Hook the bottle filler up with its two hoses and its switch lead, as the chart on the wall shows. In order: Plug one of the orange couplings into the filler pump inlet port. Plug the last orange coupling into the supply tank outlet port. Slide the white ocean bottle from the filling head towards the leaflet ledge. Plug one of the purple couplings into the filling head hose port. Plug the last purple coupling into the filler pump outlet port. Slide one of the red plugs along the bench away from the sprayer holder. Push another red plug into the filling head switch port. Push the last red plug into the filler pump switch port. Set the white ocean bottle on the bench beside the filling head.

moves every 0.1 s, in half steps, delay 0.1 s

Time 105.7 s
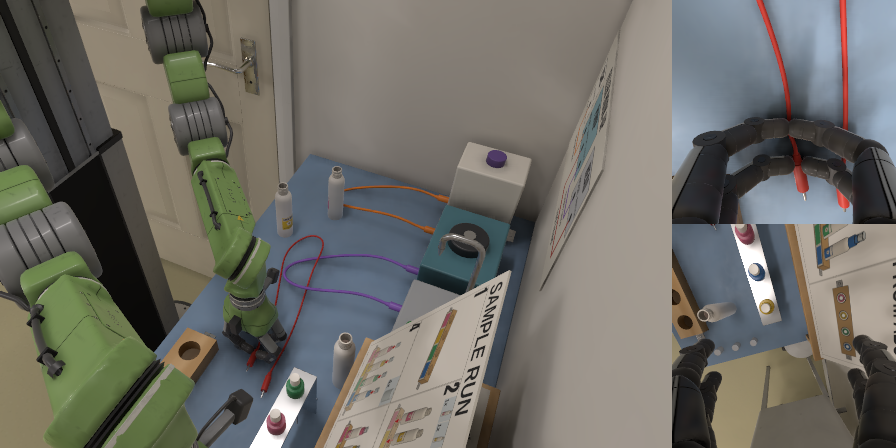C546 R474649290506600501579496439126t518426647i518574647m482574647r482426647e425612346 L472717382500600500589500454000t518509632i518498632m482503630r482524630e443644453

L501496522500494500500
L503494534498490500500t500478483i500528474m500523478r500478487
L505494542498488500500t500482486i500524479m500518483r500483490e491512535
L505496552500486500500t500485490i500519485m500513488r500489494e488512539
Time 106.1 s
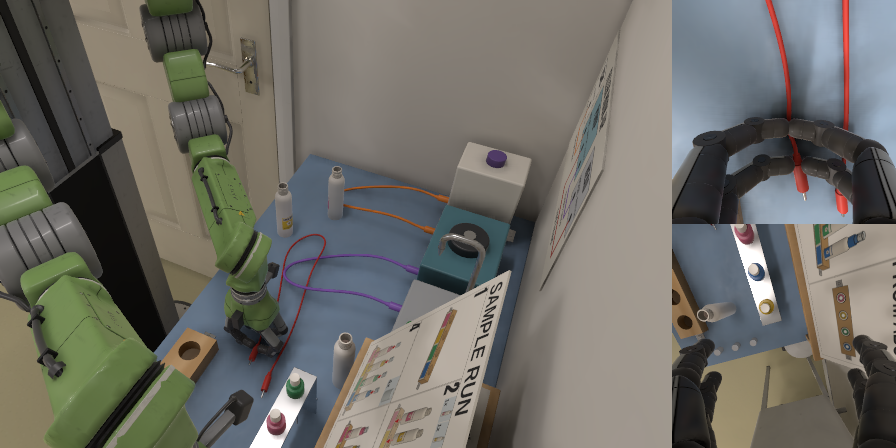C546 R474649290506600501579496439126t518426647i518574647m482574647r482426647e425612346 L472717385500600500590500457000t518509632i518497632m482503630r482524630e442644457

L507498558500486500500t500486490i500518486m500512489r500490495e487510542
L506500554500486500500m500512490r500491495e486506538
L506504548502486500500t500487491i500517487m500511491r500491496
L504504536502490500500
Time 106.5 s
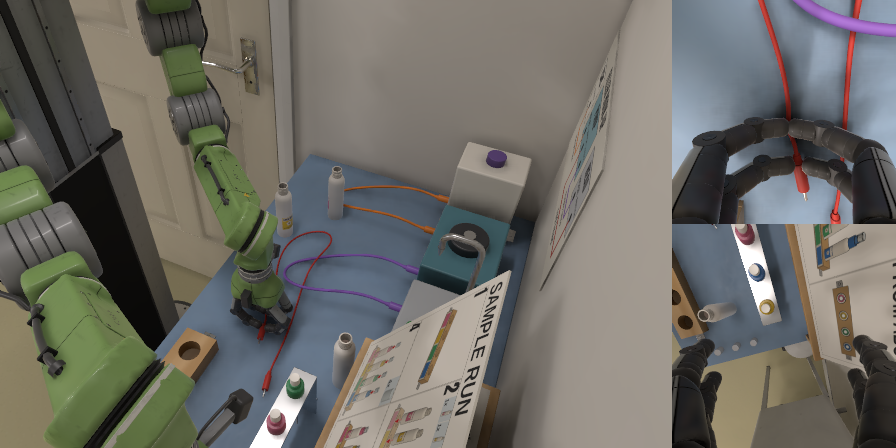C546 R474649290506600501579496439126t518426647i518574647m482574647r482426647e425613346 L474716396500600499594500467000t518509633i518497633m482503630r482525629e439646466

L504506526500494500500m500510491
L501504514t500492493i500510491m500503495r500492498
Lt500502496i500495496m500489499r500493500
Lt500509498i500485498m500480501r500494502
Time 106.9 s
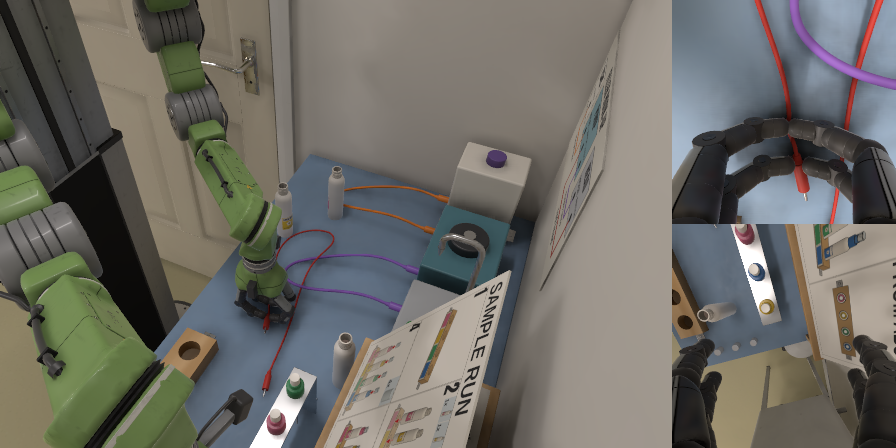C546 R474649290506600501579496439126t518426647i518574647m482574647r482426647e425613346 L475717401500600499596500471000t518509633i518497633m482503629r482525629e438647469

Lt500510500i500484499m500480502
Lt500508501
Lt500503500i500494500m500494500
Lm500498500
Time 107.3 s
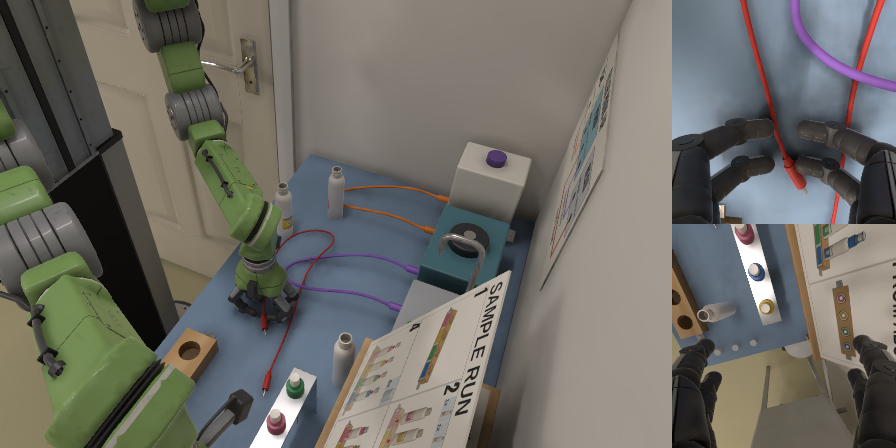C546 R474649290506600501579496439126t518426647i518574647m482574647r482426647e425613346 L475717401500600500596500471020t518519631i518482630m482482631r482519631e438647469

L498496500500498500500
L499480496
L501462487500498500500i500501500
L506460464500496500500
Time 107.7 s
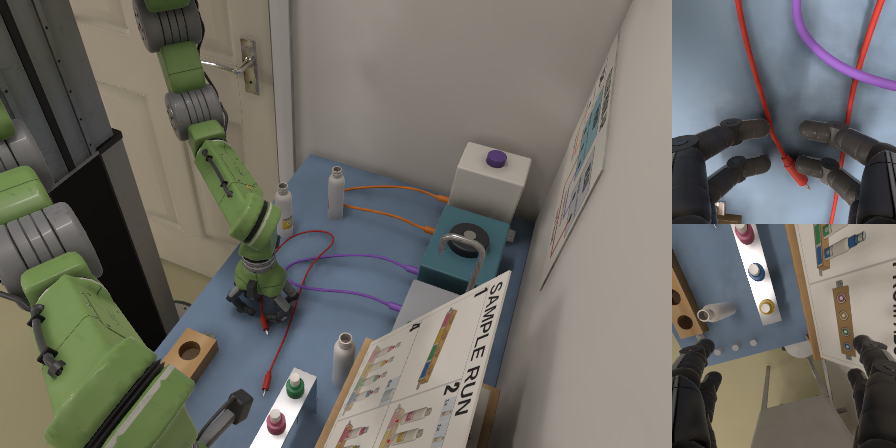C546 R474649290506600501579496439126t518426647i518574647m482574647r482426647e425613346 L475716401500600500596500472023t518519630i518480630m482481631r482519631e438647469

L508470443500492500500
L512482424500490500500
L514494415500488500500
L514500415500488500500
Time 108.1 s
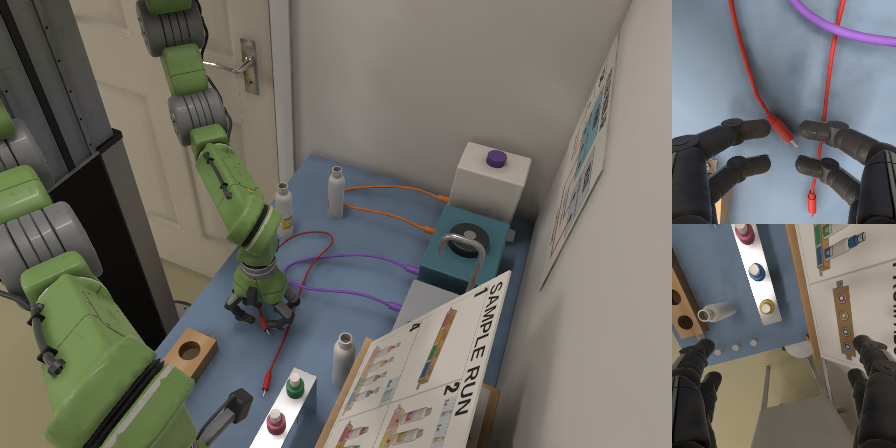C546 R474648290506600501579496439126t518426647i518574647m482574647r482426647e425613346 L476710390500600500597500477022t518519630i518481630m482481631r482519631e442644460

L512502424498488500500
L509504439498490500500
L508506451498494498500
L504508464498496498500
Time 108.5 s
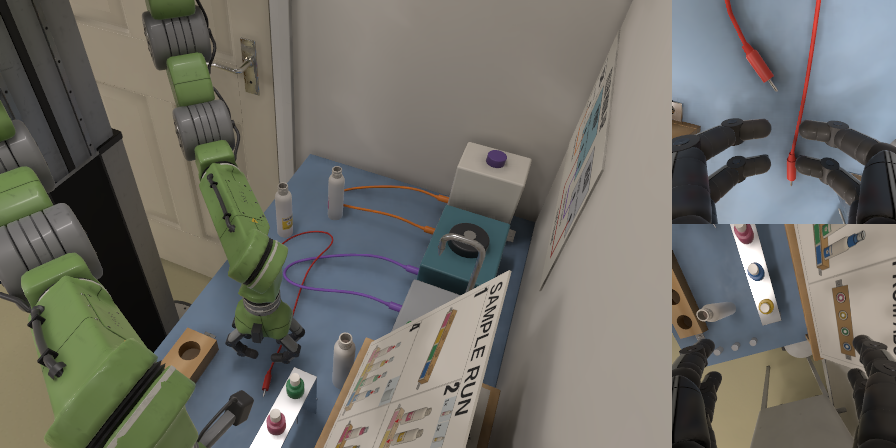C546 R474649290506600501579496439126t518426647i518574647m482574647r482426647e425613346 L479711374499600501599501485022t518519630i518481630m482481631r482519631e448639444

L504508472498496498500
L501504485
hold
L499498504500500500500
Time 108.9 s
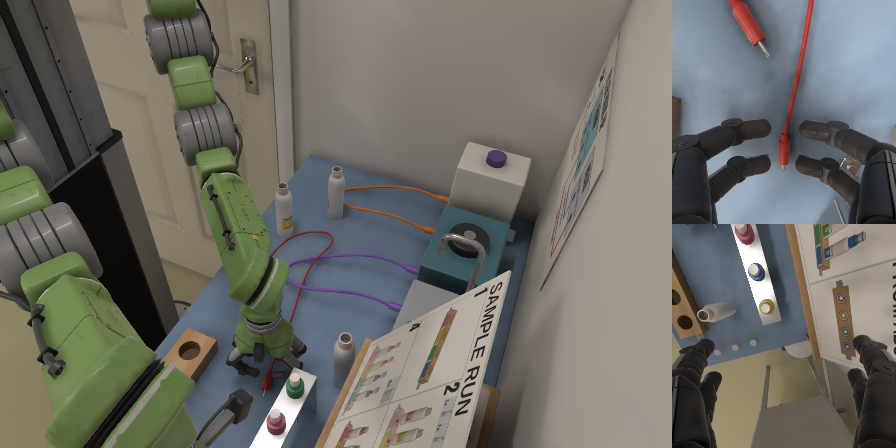C546 R474649290506600501579496439126t518426647i518574647m482574647r482426647e425613346 L480712367500600500599500488022t518519630i518481630m482481631r482519631e450637438

hold
hold
L499508504500490500500
L497518505500480500500
L497522505500484500500
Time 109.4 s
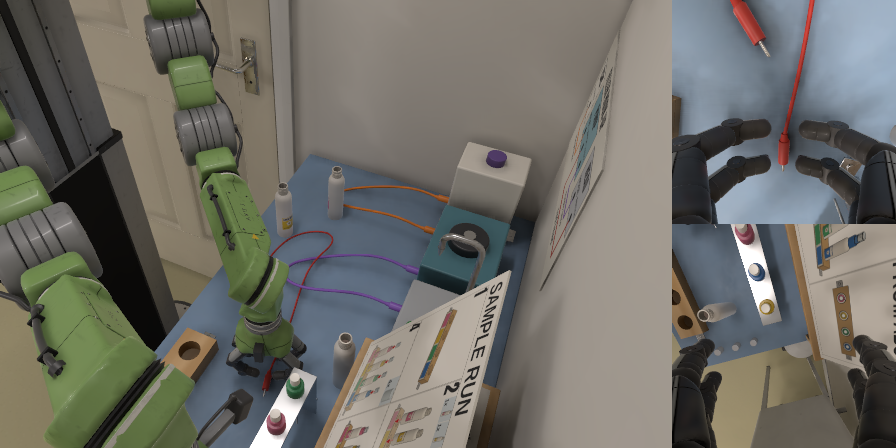C546 R474649290506600501579496439126t518426647i518574647m482574647r482426647e425613346 L480713367500600500600500490022t518519630i518481630m482481631r482519631e450637438

L498518502
L500512502
L499508504
hold
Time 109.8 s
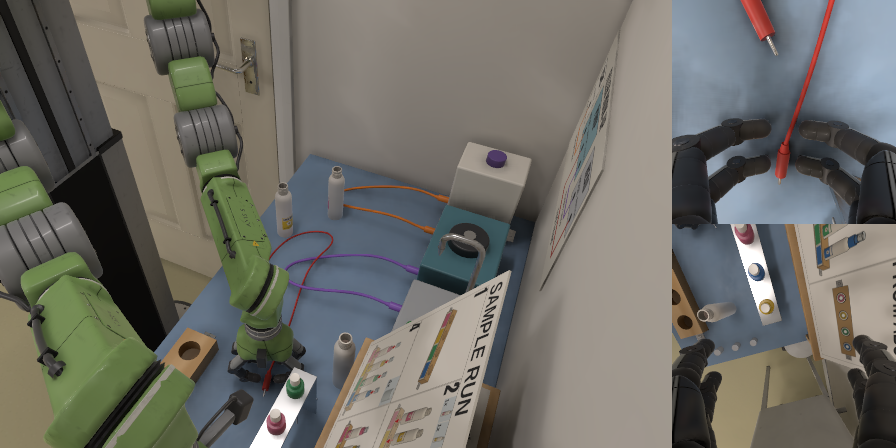C546 R474649290506600501579496439126t518426647i518574647m482574647r482426647e425613346 L480717367500600500600500497022t518519630i518481630m482481631r482519631e450637437

L498500502
Lt500497500i500502500m500503500r500497500
Lt500495500i500505500m500505500r500495500
Lm500505500r500495500
Lt500496500i500505500m500505500r500495500
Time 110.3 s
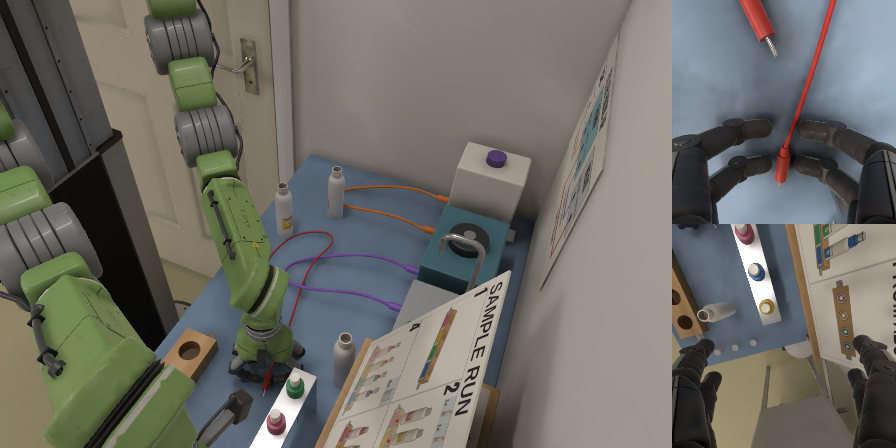C546 R474649290506600501579496439126t518426647i518574647m482574647r482426647e425613346 L480718368500600500600500497018t518517630i518483630m482483631r482517631e450637437

Lt500497500i500505500m500505500r500495500
Lt500497500i500505500m500505500r500495500
Lt500497500i500505500m500501500r500499500
Lt500497500i500505500m500500499r500500499
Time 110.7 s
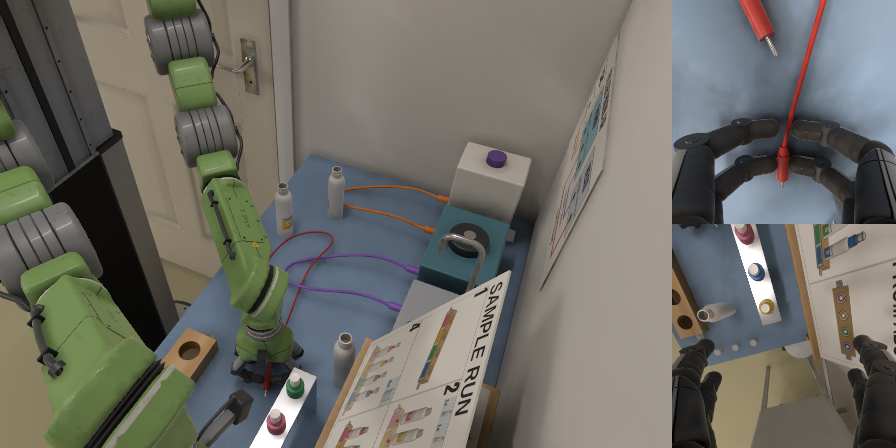C546 R474649290506600501579496439126t518426647i518574647m482574647r482426647e425613346 L480718368500600500600500497008t518513630i518489630m482487631r482512631e450637437

Lt500496500i500505500
Lt500496500i500505500
Lt500496500i500505500
Lt500495499i500506499
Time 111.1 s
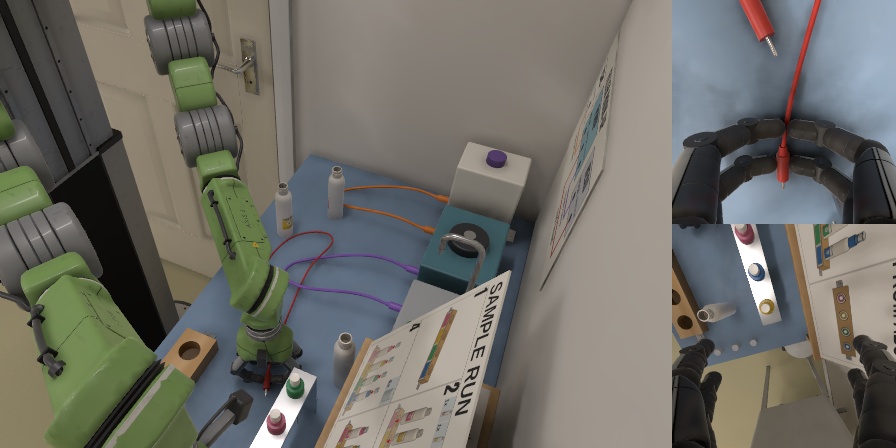C546 R474649290506600501579496439126t518426647i518574647m482574647r482426647e425613346 L480718368500600500600500497000t518510631i518493631m482487631r482512631e450637437

Lt500499499i500502499
Lt500492494i500513491m500512494r500488494
Lt500484488i500523481m500523485r500477485
Lt500479483i500529473m500528478r500472478
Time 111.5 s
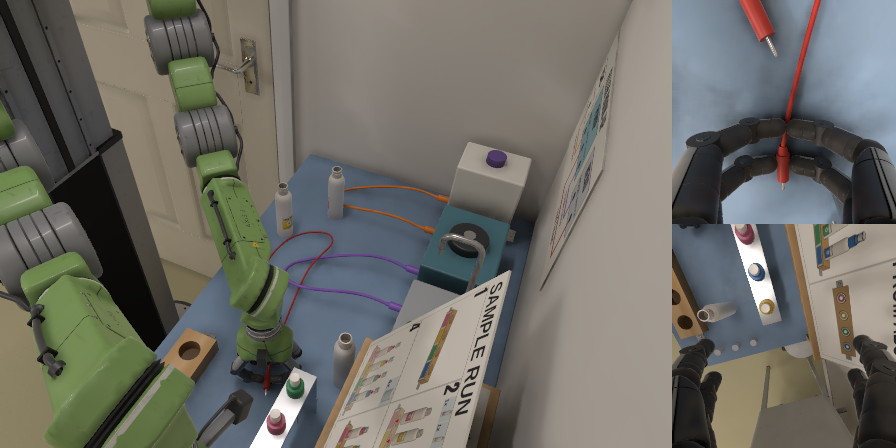C546 R474649290506600501579496439126t518426647i518574647m482574647r482426647e425613346 L480718368500600500600500497000t518509632i518494632m482488630r482511630e450637437

hold
Li500528475
hold
hold
L503478516500494500500
